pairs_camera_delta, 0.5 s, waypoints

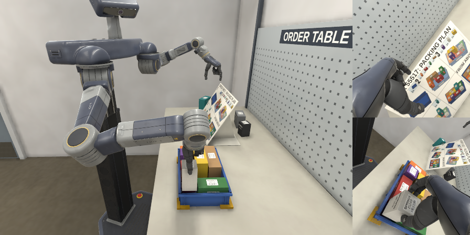R 46 166 662, 4 91 40, 1 -40 92, 47, tips 15 14 124, 24 76 125, 6 77 126, -10 43 55, -22 42 50. L 234 -248 1187, 2 92 40, -92 -13 36, 51, tips 15 -1 124, 15 -92 126, 6 -44 74, -10 -40 66, -21 -40 59. Base. Camera 1421, -2 -92 -40

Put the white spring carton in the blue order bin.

R: position x=+0 y=+49 z=+21 grip=-15 thumb thumb_x=+3 thumb_y=+23 thumb_z=-4 index index_x=-1 index_y=-11 index_z=-2 middle middle_x=+0 middle_y=-11 middle_z=-3 ring ring_x=+0 ring_y=-1 ring_z=+0 little little_x=+1 little_y=-1 little_z=+1 | L: position x=+0 y=+0 z=+1 rotation rx=+0.0 ry=-0.7 rz=+0.1 grip=-1 thumb thumb_x=+0 thumb_y=+0 thumb_z=+0 index index_x=+0 index_y=+0 index_z=+0 middle middle_x=+0 middle_y=+0 middle_z=-1 ring ring_x=+0 ring_y=+0 ring_z=-1 little little_x=+0 little_y=+0 little_z=+0 | base forward=+0 left=+0 turn_left=+0.0
